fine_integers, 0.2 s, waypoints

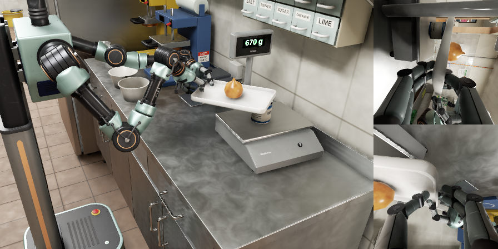R 573 -244 199, 64 22 -74, -57 79 -25, 24, tips 0 -21 146, 12 20 146, -12 20 146. L 664 -204 186, 5 -98 -21, 1 -21 98, 0, tips 0 7 145, 12 -7 146, -12 -8 147. Camera -35 -1370 761, 39 78 -49, 89 -45 0
57331,-24369,19948,-8430,22473,-212,2361,0,-2091,14553,1152,1957,14637,-1151,2003,14634,66414,-20365,18619,17805,447,443,0,0,742,14486,1151,-692,14622,-1152,-790,14651

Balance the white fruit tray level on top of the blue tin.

57232,-24319,19895,-8432,22477,-200,1390,0,-1591,14553,1152,1557,14637,-1152,1603,14634,66461,-20371,18610,17810,462,427,0,0,-1566,13182,1152,1313,13544,-1152,1503,13355
